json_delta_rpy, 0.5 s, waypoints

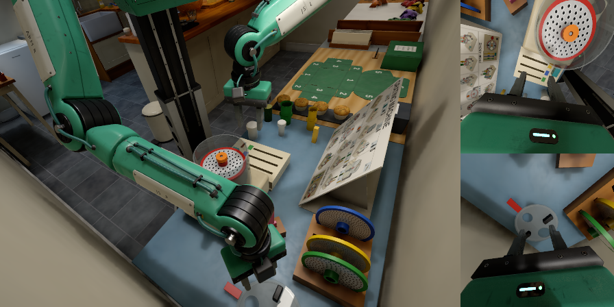R 655 -197 120, 13 -3 -99, 19 98 -1, 50. L 378 16 258, 0 0 -100, -86 -52 0, 46. Base. Camera 778 -278 628, -64 34 -69, 57 81 -13

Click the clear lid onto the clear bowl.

{"right": {"position": {"x": 29.9, "y": 27.3, "z": -59.3}, "rotation": {"roll": -1.1, "pitch": -7.1, "yaw": 32.0}}, "left": {"position": {"x": 0.4, "y": 0.4, "z": -0.6}, "rotation": {"roll": 0.2, "pitch": 0.1, "yaw": 0.0}}}
